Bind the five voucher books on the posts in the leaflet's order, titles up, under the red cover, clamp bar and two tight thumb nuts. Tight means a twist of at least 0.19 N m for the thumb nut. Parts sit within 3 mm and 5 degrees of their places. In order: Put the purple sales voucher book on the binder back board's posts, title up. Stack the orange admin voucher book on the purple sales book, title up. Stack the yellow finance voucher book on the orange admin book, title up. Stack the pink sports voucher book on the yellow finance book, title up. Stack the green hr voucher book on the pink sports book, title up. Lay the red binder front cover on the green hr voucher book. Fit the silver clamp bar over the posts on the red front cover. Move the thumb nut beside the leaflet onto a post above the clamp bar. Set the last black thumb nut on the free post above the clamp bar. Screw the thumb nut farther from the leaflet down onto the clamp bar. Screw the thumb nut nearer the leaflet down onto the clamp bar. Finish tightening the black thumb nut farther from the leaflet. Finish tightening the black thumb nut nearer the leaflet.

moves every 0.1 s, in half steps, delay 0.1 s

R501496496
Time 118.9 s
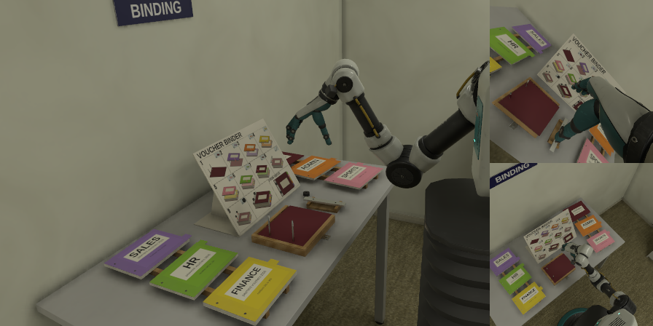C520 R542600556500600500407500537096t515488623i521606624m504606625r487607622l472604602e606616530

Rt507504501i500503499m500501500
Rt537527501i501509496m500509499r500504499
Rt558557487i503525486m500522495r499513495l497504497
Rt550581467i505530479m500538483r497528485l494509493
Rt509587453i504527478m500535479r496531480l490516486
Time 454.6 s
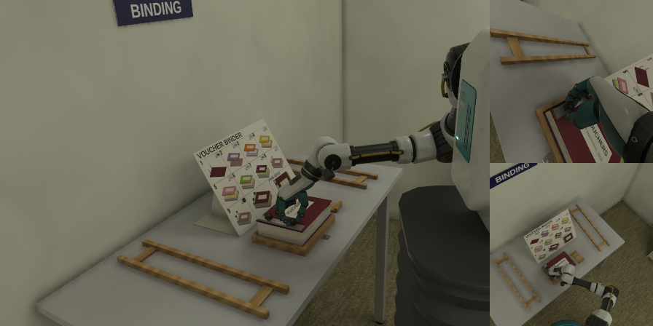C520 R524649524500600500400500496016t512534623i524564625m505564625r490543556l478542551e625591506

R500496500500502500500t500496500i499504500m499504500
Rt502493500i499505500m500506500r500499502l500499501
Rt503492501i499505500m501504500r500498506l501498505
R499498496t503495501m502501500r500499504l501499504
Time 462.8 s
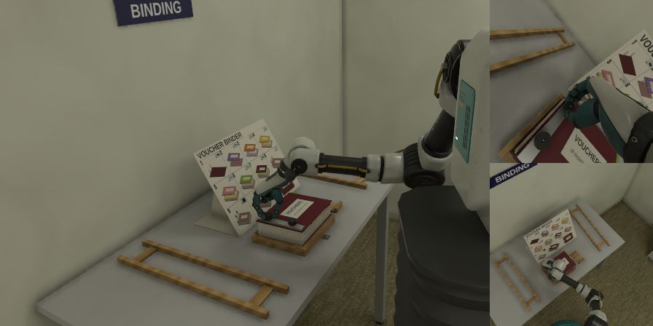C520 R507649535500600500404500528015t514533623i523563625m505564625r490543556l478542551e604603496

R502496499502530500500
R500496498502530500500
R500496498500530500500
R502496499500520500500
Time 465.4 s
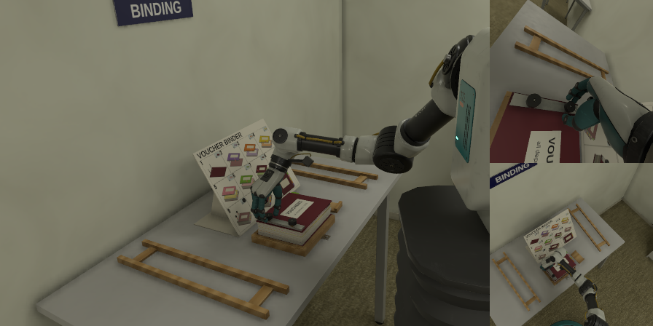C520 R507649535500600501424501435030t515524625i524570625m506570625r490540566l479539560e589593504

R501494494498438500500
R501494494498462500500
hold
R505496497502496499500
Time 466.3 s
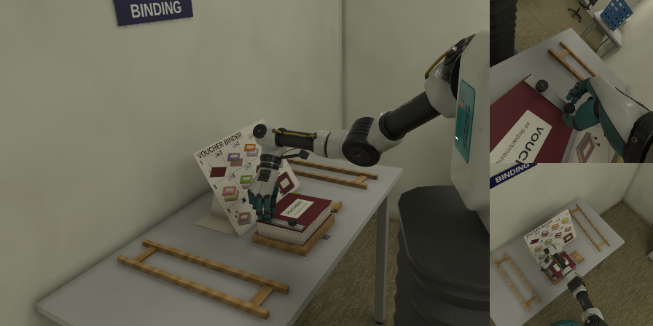C520 R507649535500600500455501411030t515524625i524570625m506570625r490540566l479539560e570586503

R500494502t500509500i500491500m500491500
R497494503t500505499i500498499m500498499
R498494501t501517496i499492498m500492497r500501498l500501498
R500496498500502500500t500499500i500499500m500495500r499500500l500501500
Ri500502501m500500501
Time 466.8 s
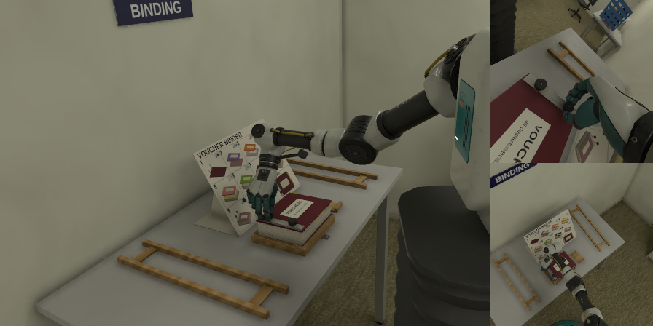C520 R506649536500600500455500411019t515531624i524565625m506565624r490540566l479539559e568584503

Rt501511497i499495499m500497499r500500499l500499500
R502496499500500500500t502526490i498489496m499492495r500500497l500500497
Rt502521493i499490497l501500497
R501494496500506500500t502520493i499490497m500491496r500500497
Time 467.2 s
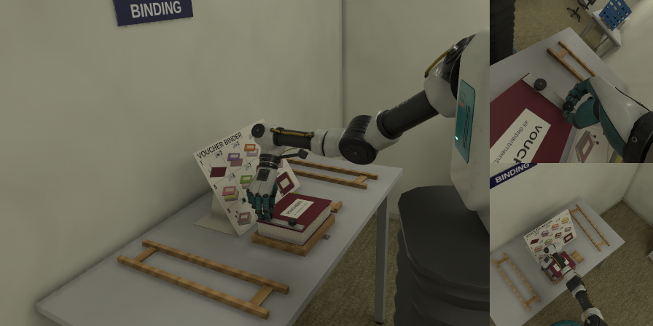C520 R506649536500600500454500411017t515532624i524565625m506563625r490540564l478539558e568584503

R501494496500512500500t502522492i498488496m500490496r500500497l501501498
R503494497500528500500t503525490i498487496m500489496l500500498
R503494497500540502500r500500497l500500498
R503494497501548502500t504528488i497485495m499488495r500501497l500500498
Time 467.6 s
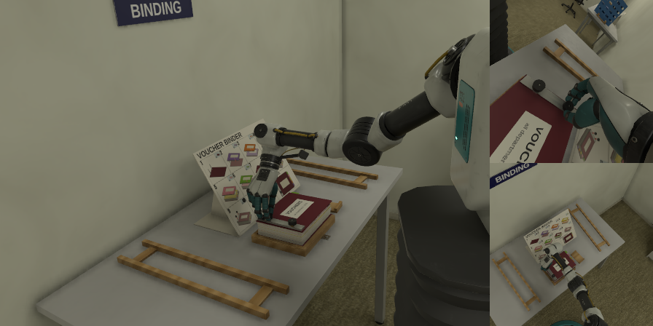C520 R506649536501600500446500416016t514532624i524565625m506563624r490540561l479540555e572587503

R503494497500548500500t506530486i497484494m499486493l500501498
R503494497500550500500t508530486r500501498l500501498
R501494496500548502500t509529488i497483494m500486494r500501498l500501498
R501494494500550502500t511532486i496482494m500485494
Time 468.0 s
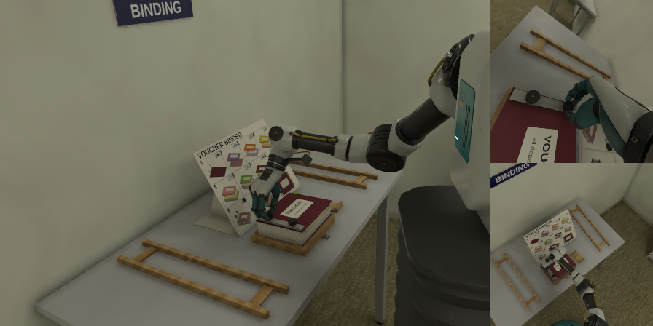C520 R507649536500600500421500439014t510534623i525564625m505562624r490541558l478541553e586593505

R501494496500546500500r500501499l500501499
R503494497500530500500t515532485r500501499
hold
Rt517530487i496482493m499487494r500501499
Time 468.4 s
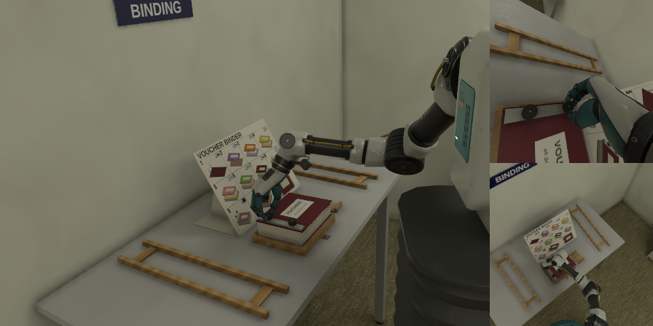C520 R507649536500600499406499465011t507535622i525563625m506560624r490542556l478542551e596595504

Rt515527488m500491496
Rt515526489m500496498
R501496496500500500500t514525489m501501500
Rt514525489
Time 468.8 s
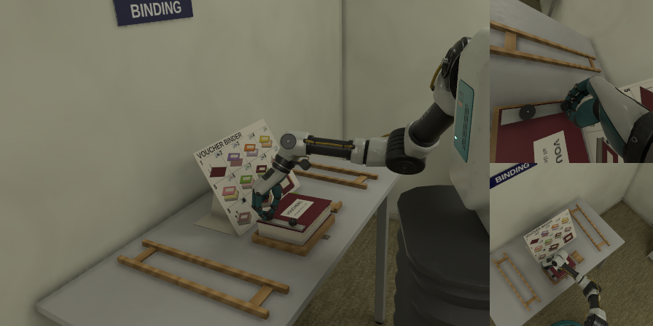C520 R507649536499600500406499466008t511536623i524565625m506554622r490543556l478542551e596595504

R503494495
hold
R502496492t509516495i498488496
Rt501503500i500498500
R504496491500500498500t500498500i500502500m500502500
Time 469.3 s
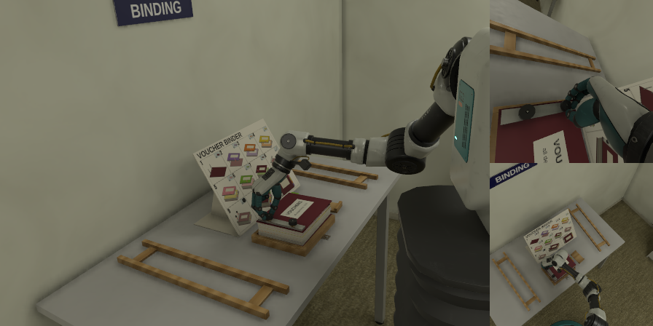C520 R506649536499600499406499466009t511536623i524565626m506555622r490543556l478542551e596595504

Rt500497499i500504500m500504500
Rt502491500i499507500m500510501r500499502l500499501
Rt504490501i499506500m500513503l500500503
Rt504492501i499501500m501514503r500499505l500499504
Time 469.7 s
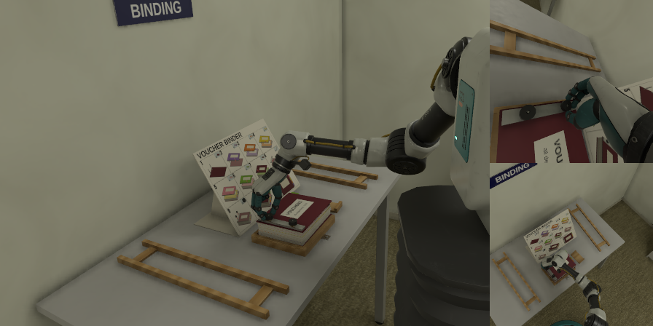C520 R507648536500600500406499466018t511531623i524569626m506559622r490543556l478542551e596595504

Rt502497501i500498500m500506502l501497504
Rm500501501r500499507l501498505
R500498498500498500500t501501500
R500496498r500499503
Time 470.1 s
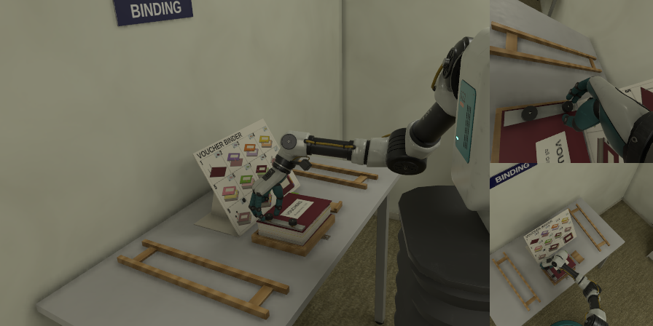C520 R507648535500600500406500466032t514524624i524570626m506570625r490541562l478539556e596595504

R500496498500496500500r500500502l500500502
R500492498t500496500i500503500m500503500
R500480498
R502464492t500491501i500508500m500509500
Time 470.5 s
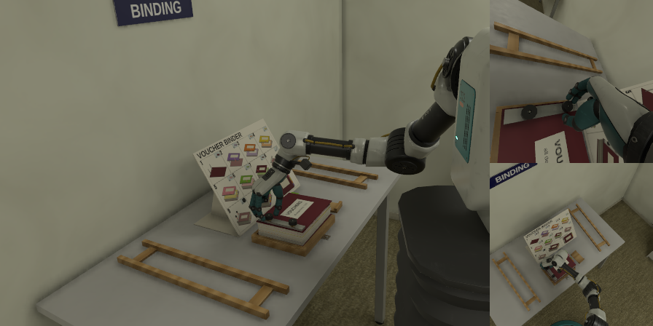C520 R507648535500600499407500464032t515524624i524571626m506570625r490541566l478539560e596595504

R501450480t500481500i500518500m500519500
R500442457500502500500t500478500i500522500m500522500
R500440432502504499500i500516499
R500444414500504498500
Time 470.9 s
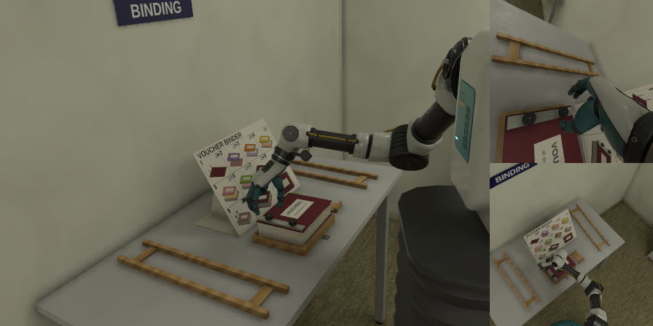C520 R507640532500600500406500465068t515506625i524589626m506589626r490541566l478539560e600593506

R498446407500506500500
R498446407
R498446407500504500500
R497448409500504500500
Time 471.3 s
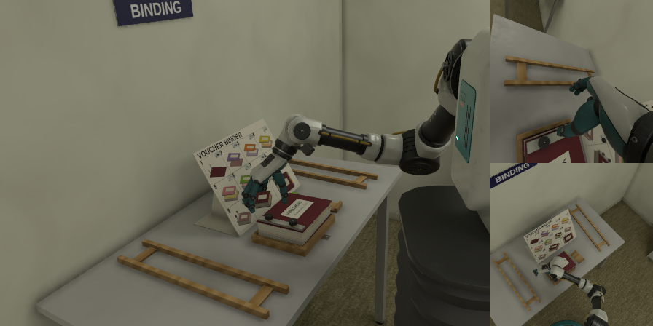C520 R507629514500600501405500468083t515498624i524596625m506596626r490541566l478539560e604597503

R498450413500506498500
R497456425
R497466444498502500500
R498480467498502500500
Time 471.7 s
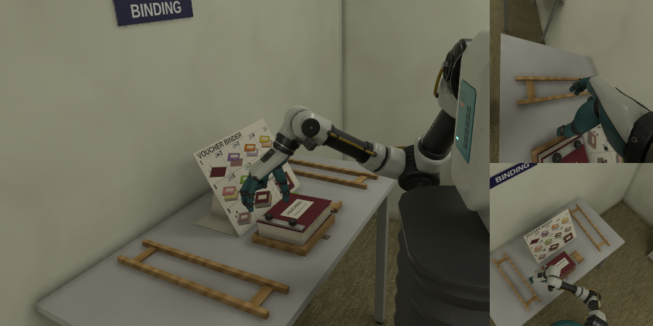C520 R506619497500600501404501471083t515498624i524596625m506596625r490541566l478539560e599604493

R499490485
hold
hold
hold
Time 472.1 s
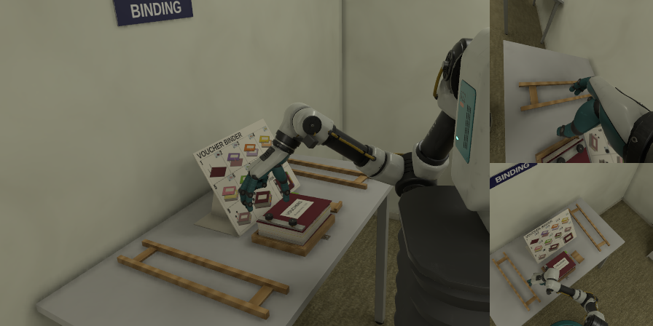C520 R506617493500600500404500472083t515498624i524596625m506596625r490541566l478539560e597606490

hold
R497500497
R497500497
hold
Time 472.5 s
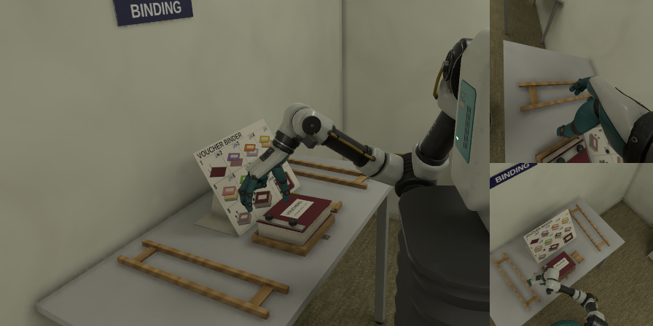C520 R506617493501600500404501472083t515498624i524596625m506596625r490541566l478539560e597607489

hold
hold
hold
hold
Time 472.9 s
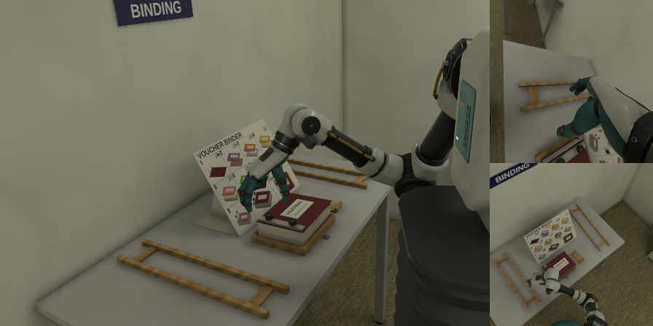C520 R506617493500600500404500472083t515498624i524596625m506596625r490541566l478539560e596607489

hold
hold
hold
hold
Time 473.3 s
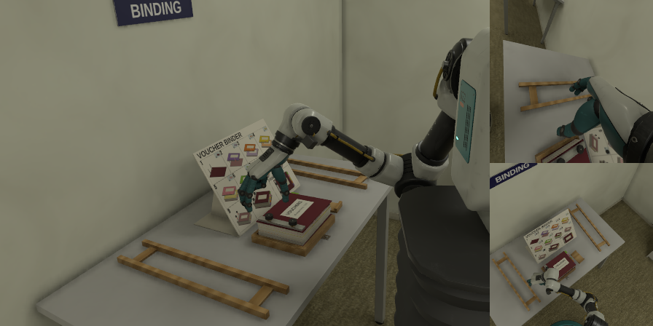C520 R506617493500600500404501472083t515498624i524596625m506596625r490541566l478539560e596607489

done
